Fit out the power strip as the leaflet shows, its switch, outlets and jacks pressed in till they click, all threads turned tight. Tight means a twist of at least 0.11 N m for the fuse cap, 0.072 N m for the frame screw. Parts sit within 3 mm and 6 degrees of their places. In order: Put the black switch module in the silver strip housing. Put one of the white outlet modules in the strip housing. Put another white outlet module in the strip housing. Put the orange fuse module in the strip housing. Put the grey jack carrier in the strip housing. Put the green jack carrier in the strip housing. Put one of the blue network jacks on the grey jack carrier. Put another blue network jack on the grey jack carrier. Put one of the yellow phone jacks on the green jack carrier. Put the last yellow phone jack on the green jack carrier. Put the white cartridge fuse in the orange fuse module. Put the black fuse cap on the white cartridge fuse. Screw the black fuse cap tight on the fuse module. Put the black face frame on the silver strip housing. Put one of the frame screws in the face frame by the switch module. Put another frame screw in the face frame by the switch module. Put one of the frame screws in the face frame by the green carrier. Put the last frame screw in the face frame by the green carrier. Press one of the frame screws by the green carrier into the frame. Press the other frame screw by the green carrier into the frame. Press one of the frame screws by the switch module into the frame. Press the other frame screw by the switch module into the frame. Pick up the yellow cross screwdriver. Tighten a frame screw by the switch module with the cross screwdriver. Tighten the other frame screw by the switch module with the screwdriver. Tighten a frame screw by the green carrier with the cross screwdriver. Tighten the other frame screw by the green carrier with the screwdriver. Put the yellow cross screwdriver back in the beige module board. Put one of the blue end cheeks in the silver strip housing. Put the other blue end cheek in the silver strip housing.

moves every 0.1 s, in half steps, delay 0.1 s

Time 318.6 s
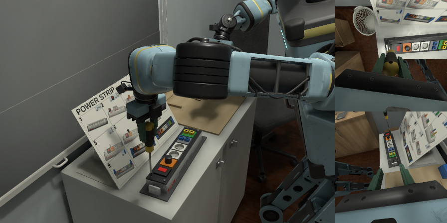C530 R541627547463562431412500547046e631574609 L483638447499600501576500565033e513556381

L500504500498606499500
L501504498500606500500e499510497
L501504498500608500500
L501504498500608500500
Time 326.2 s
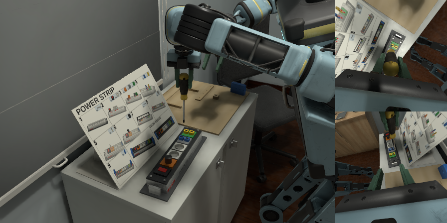C530 R541627547463562431412500547046e631574609 L513628512500600501598500479033e517553435

L514500527502444501500
L503500508502410501500
L498498499501396498500
L498500499500392500500e513476506
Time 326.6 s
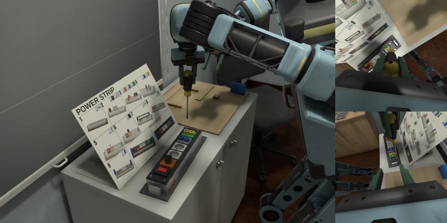C530 R541627547463562431412500547046e631574609 L516628517500600501596500529033e520553442

L500500500500392500500
L500500500500390500500
L499500497500392500500
L500498500500394500500e505492503
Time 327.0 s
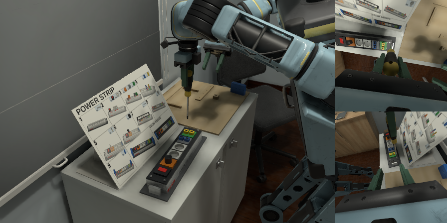C530 R541627547463562431412500547046e631574609 L515628517500600501543499590033e523548443

L500500500500396500500e499504502
L500500500500396500500e498504499
L500500500500396500500
L500500500500396500500e502498501
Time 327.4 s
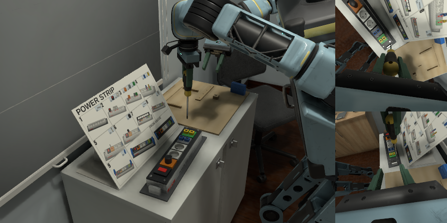C530 R541627547463562431412500547046e631574609 L515628517499600500466499594033e523547444

L500498500500398500500e495510497
L501500498500398500500e496506498
L500506500500422500500
L500522500500466500500
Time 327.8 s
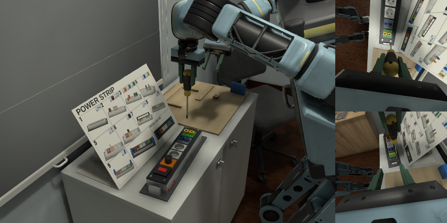C530 R540627547463562431412500547046e631574609 L515628517499600500410499544033e523548444

L500526500
L500522500
L500516500
L500510500
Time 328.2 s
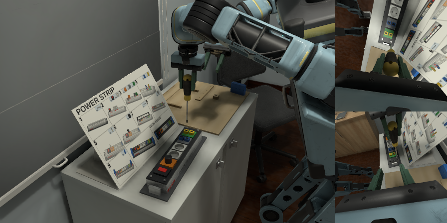C530 R541627547463562431412500547046e631574609 L515633517499600500407499537033e523550445

L500506500
hold
hold
L500500500
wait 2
L501500498
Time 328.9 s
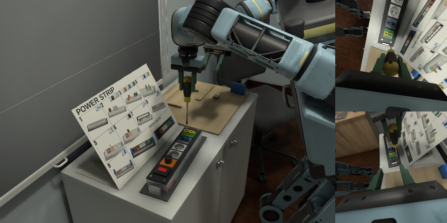C530 R541627547463562431412500547046e631574609 L515634517499600500407499537033e523551445

L499506493
L496512489
L497514492
L500512496
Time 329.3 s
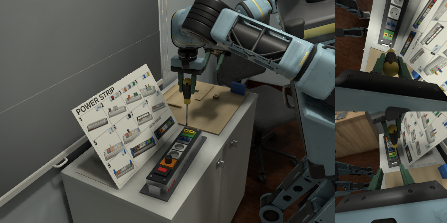C530 R541627547463562431412500547046e631574609 L515636515499600500407499537033e522551445

L501510498
L502510501
L499512502
hold
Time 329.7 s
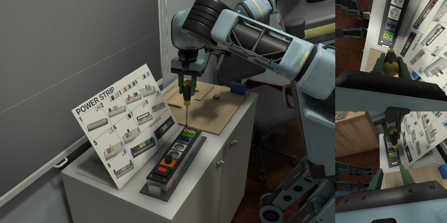C530 R541627547463562431412500547046e631574609 L515637515499600499407499537033e522551445

hold
hold
L500510500503522499500
L500508500503544499500
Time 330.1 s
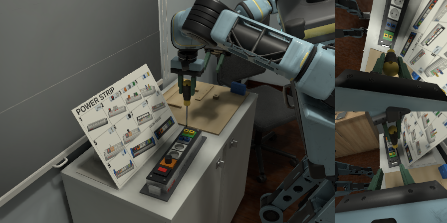C530 R541627547463562431412500547046e631574609 L515637515499600499408500539033e522552445

L500508500500552500500
L500506500500558500500
L500506500500576500500
L500506500501596498500
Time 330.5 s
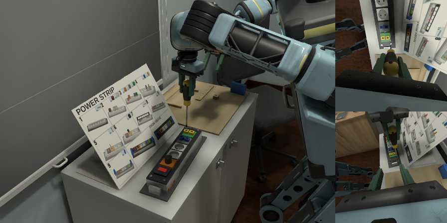C530 R541627547463562431412500547046e631574609 L515637515499600500432500573033e521554443

L500506500501606498500
L500506500501606498500
L500506500500606500500
L499504502500606500500
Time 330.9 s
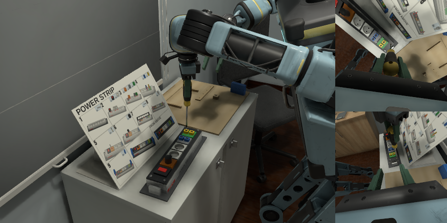C530 R541627547463562431412500547046e631574609 L515637515499600501504499600033e519558441

L499504502501608498500
L499504502501608498500
L502504501500606500500
L502504501500606500500
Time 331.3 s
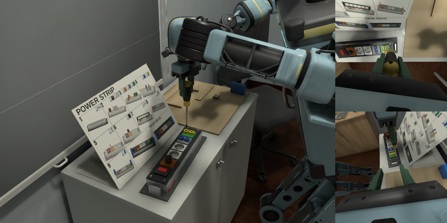C530 R541627547463562431412500547046e631574609 L515637515500600501575499566033e517562440

L502504501500606500500
L500504500501606498500e497512501
L500504500501606498500
L502504501500606500500
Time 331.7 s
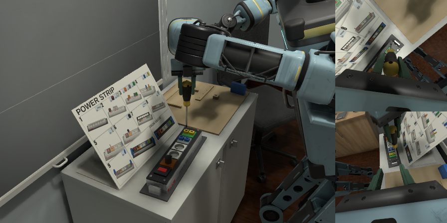C530 R541627547463562431412500547046e631574609 L515637515501600501600499492033e517565440

L502504501500608500500
L502504501500606500500
L502504501500606500500
L500504500500608500500
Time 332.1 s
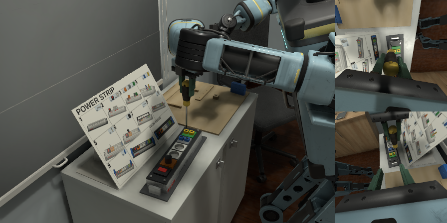C530 R541627547463562431412500547046e631574609 L515637515501600500563500423033e516567440

L500504500500608500500
L501504498500606500500
L500504500500606500500
L500504500500606500500
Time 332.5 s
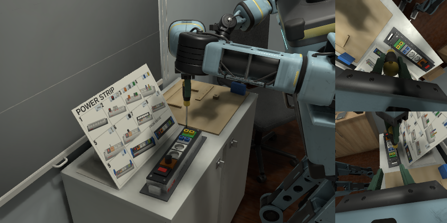C530 R541627547463562431412500547046e631574609 L515637515500600499488499401033e516569439

L500504500500608500500e499502497
L498504499500608500500
L498504499500606500500
L500504500500598500500
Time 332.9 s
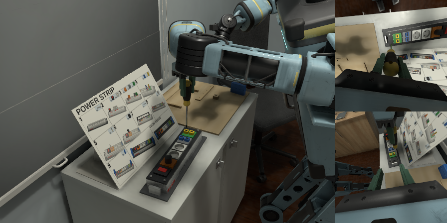C530 R541627547463562431412500547046e631574609 L515637515500600499420499440033e516570439

L500504500500562500500
L500504500500522500500
hold
hold
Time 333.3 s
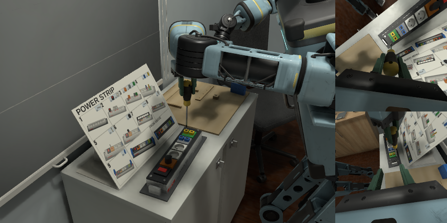C530 R541627547463562431412500547046e631574609 L515637515500600499404499473033e516571439

L500498500
L501494498501494498500
L500492500501456498500
L502494501500416500500
